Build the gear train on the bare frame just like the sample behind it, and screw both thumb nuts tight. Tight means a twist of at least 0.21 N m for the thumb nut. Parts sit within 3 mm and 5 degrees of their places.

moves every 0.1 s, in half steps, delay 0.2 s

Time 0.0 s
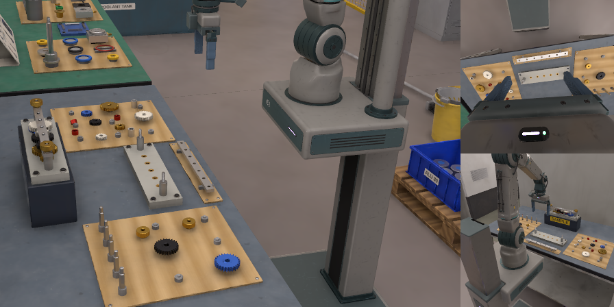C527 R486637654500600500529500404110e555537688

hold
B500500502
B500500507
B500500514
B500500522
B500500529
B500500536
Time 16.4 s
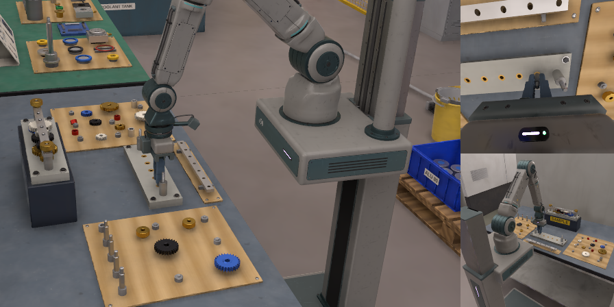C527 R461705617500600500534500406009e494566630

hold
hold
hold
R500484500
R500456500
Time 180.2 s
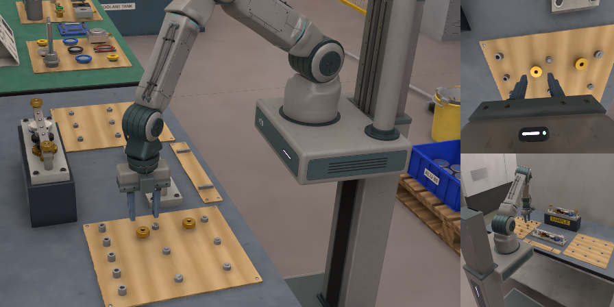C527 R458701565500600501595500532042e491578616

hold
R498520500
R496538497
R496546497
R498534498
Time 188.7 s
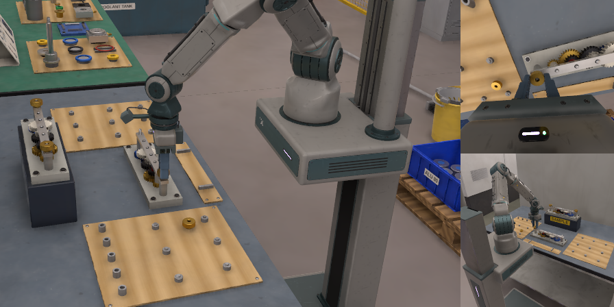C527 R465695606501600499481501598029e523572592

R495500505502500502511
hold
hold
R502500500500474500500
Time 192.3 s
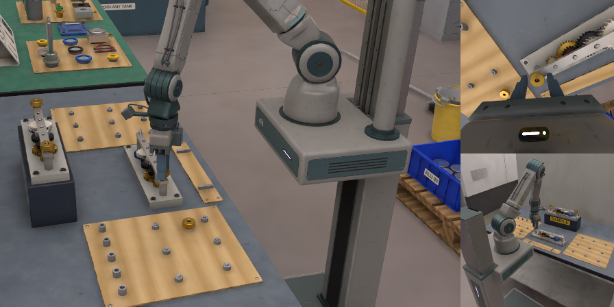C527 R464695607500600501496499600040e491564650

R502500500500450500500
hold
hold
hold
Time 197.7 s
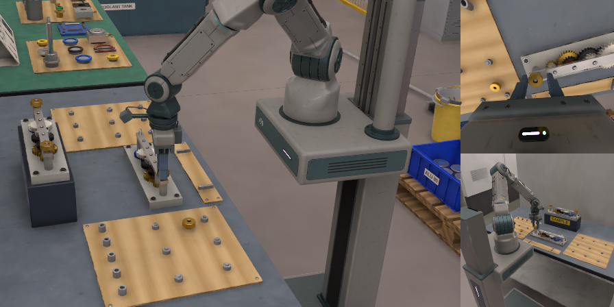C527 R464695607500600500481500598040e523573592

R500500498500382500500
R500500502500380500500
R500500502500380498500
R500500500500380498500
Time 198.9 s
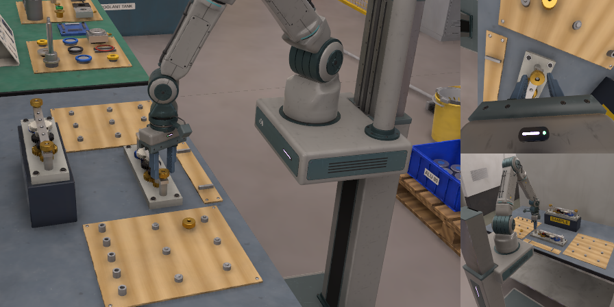C527 R464695607500600500438500422040e509562615

R500500500500382500500
R500500500498380500500
R500500500500380498500
R500498500500380498500
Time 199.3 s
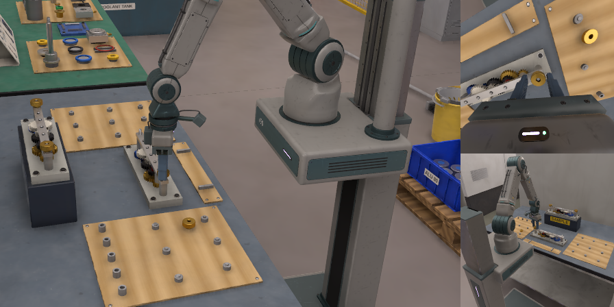C527 R465695607500600501515501401040e505560622

R500500498500380500500
R500500500498380500500
R500500500500382500500
R500500500500382500500
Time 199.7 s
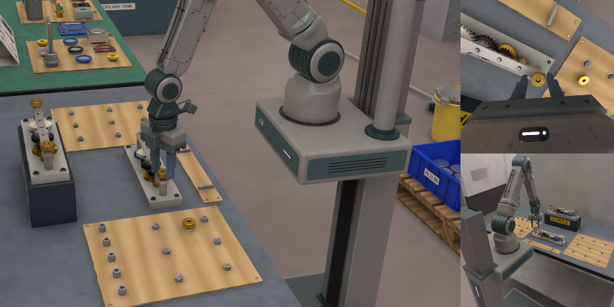C527 R465695607500600500584500445040e501560630

R502500498500380500500
R500500500500380500500
R500500500500380500500
R500500500500382500500e480510537
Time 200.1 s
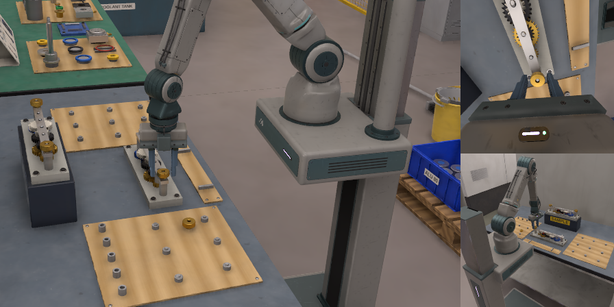C527 R465695607500600500597500525040e497561638

R500500500500382500500
R502500500500380500500
R502500500498380500500
R500500500498380500500
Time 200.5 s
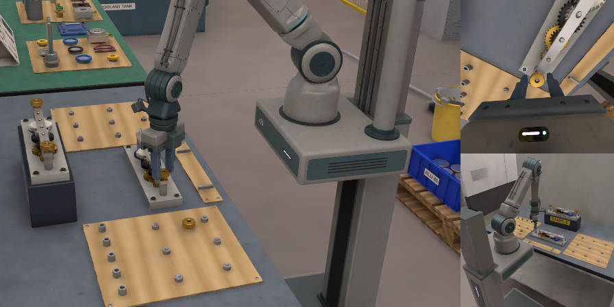C527 R464695607500600501547500588040e493563645

R500500500500380500500
R500500498500406500500
R500500500500450500500
R500500500
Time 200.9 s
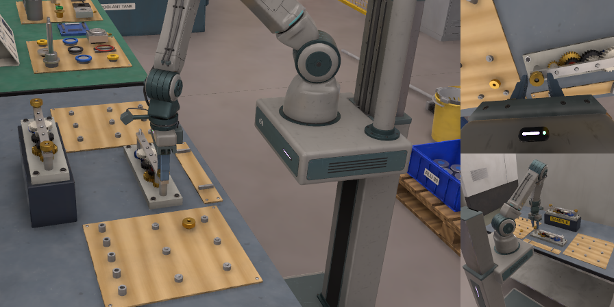C527 R464695607500600500466500594040e488566654

hold
hold
R500500500500500500460
hold
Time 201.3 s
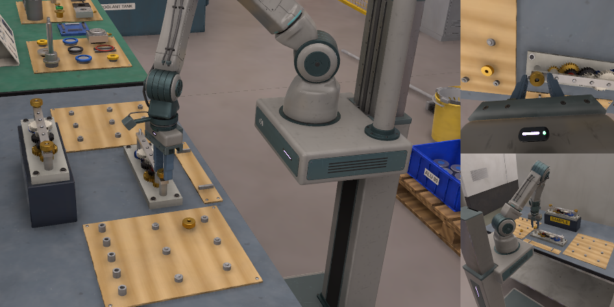C527 R465695607500600500446500584040e487568657

hold
hold
R500500500500508500500
R500500500500546500500
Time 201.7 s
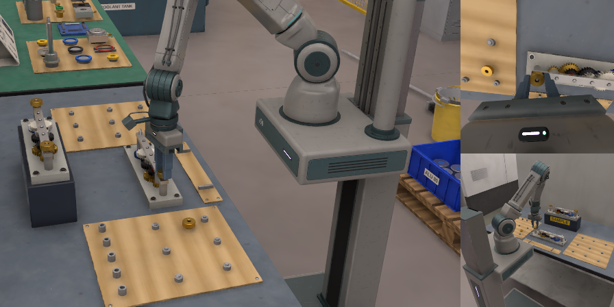C527 R465695607500600500446500584029e487568657

R500500500500590500500
R500500502500616500500
R500500502500620500500
R500500502500620500500
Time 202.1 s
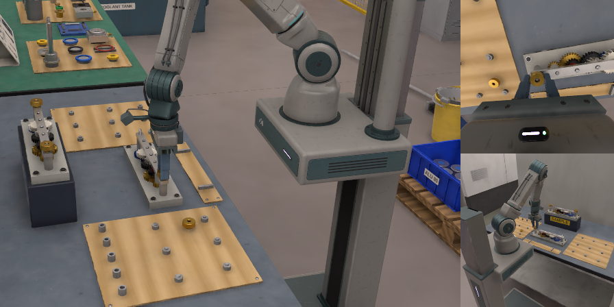C527 R465695607500600500483500599029e488566654

R500500502500620500500
R500500502500620498500
R500500502500620498500
R500500502502620500500
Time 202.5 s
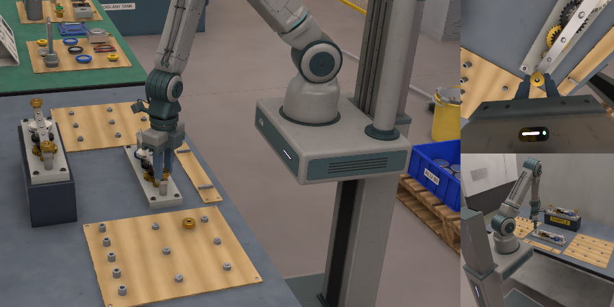C527 R465695607500600500561500579029e493563645

R500500502502620500500
R499500504502620500500
R499500504500620500500
R499500504500620500500
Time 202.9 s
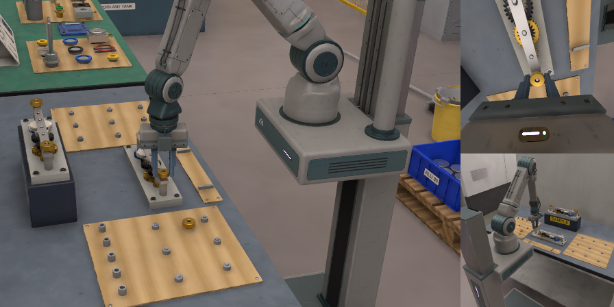C527 R465695607500600500600500507029e497561637

R499500504500620500500
R499500504502620500500
R499500504502620500500
R497500504500620500500e524504454
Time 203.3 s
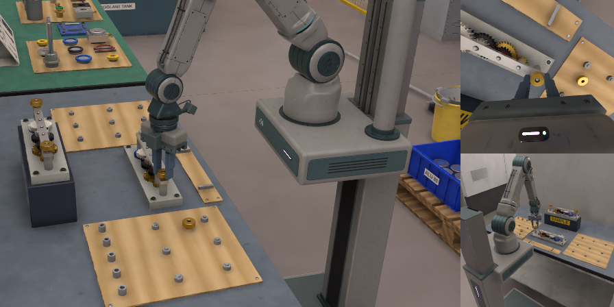C527 R465695606500600500573500431029e501560630

R497500504500620500500
R497500504500620500500
R497500505502620500500
R497500505502620500500
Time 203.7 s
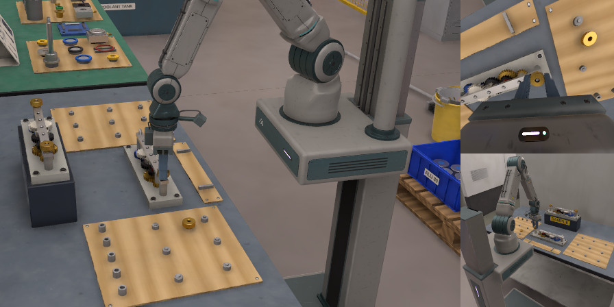C527 R465695606500600500498500400029e506561621

R497500505502620500500
R497500505502620502500
R497500505502620502500
R497500505502620502500
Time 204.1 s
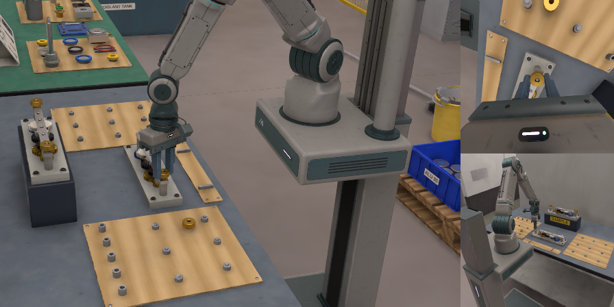C527 R465695606501600500425500434029e510562613

R497498505502620502500
R497498505502620502500
R497498505502620502500
R497498505502620502500
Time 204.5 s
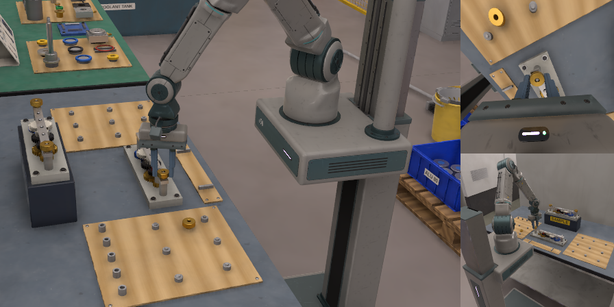C527 R465695606501600500401501512029e515565605

R497498505502620502500
R497498505502620502500
R497498505502612502500
R496498507502574502500
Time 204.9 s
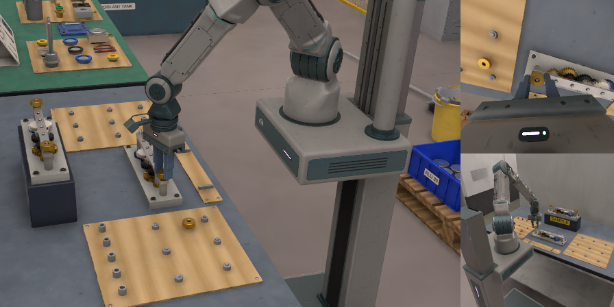C527 R465696606501600499442501581029e520569597

hold
hold
R496498507502500500500
hold
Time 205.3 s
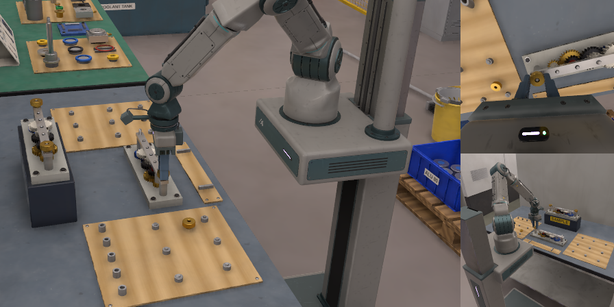C527 R465696606500600499481501598029e523573592

hold
R497498505502498500514
R497498505502498500511
hold
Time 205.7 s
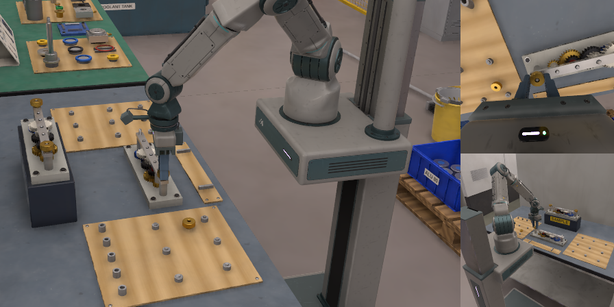C527 R465696606500600499482501598029e523573592

hold
R502502500500474500500
R500500502500430500500
R500500500500396498500
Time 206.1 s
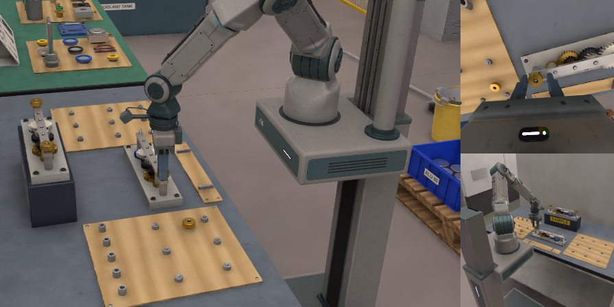C527 R464695607500600500481500598040e523573592

R500500500500382498500
R500500498500380498500
R500500500500380500500
R500500502500380500500
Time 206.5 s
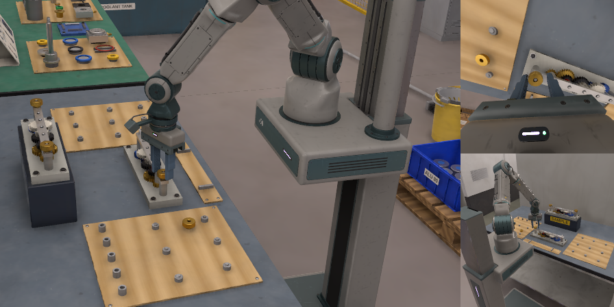C527 R465695607500600500422500562040e519569597

R502500502500380498500
R500498500500380498500
R500500498500380498500
R500500498500380500500
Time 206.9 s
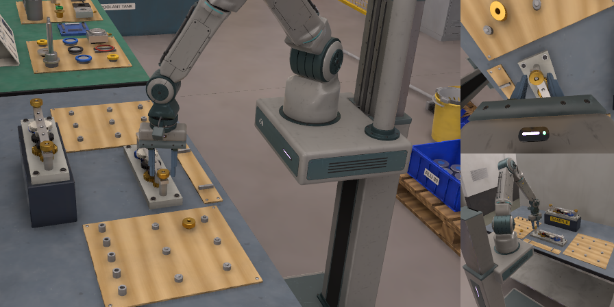C527 R465695607500600500401500484040e514564606

R500500500500380500500
R500500500500380498500
R500500500500380498500
R500500500500380498500e481494535
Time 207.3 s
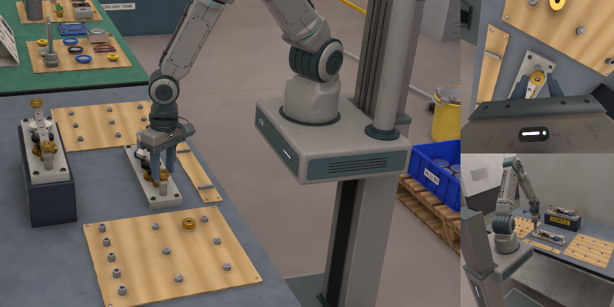C527 R465695607500600500446500416040e510562614

R502500500500382498500
R502500500500382498500
R500500500498380500500
R500498500498380500500
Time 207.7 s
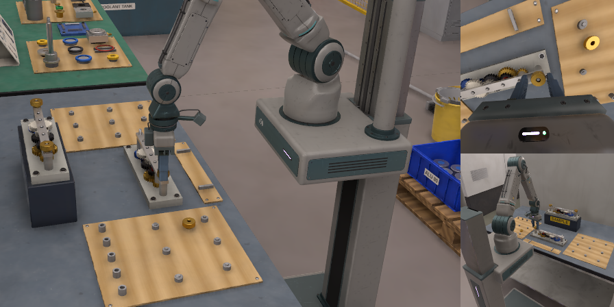C527 R465695607500600501526501403040e505561621

R500498500500380500500
R500500498500380500500
R500502500500382500500
R500500500500382500500
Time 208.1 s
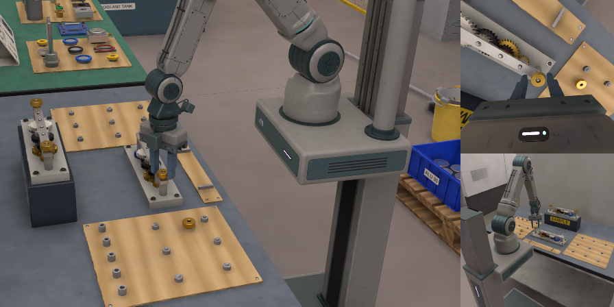C527 R465695607500600500593500464040e500560632

R502500500500380500500
R500500498500380500500
R500500500500380500500e481508535
R500500500500382500500
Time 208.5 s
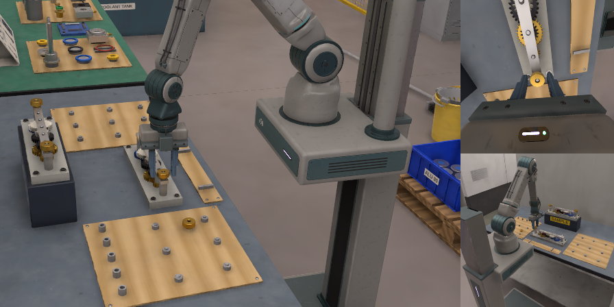C527 R465695607500600500594500535040e497561637

R502500500500382500500
R500500500500380500500
R500500500500380500500
R500500500500380500500
